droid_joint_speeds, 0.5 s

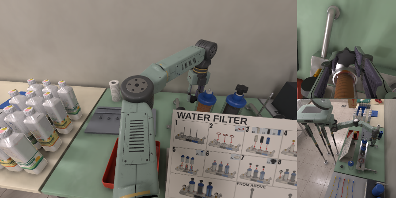R joints -10 103 87 63 80 99 -62, 813 -240 115, 0 1 -100, 14 -99 -1, 36. Torso joints 602. Base. Camera 243 -1 545, 79 -1 -61, -1 -100 0

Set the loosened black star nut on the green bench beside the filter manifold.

[-0.04, -0.20, 0.13, 0.12, 0.12, -0.22, -0.03, 0.78, 0.000, 0.000, 0.000, 0.000]
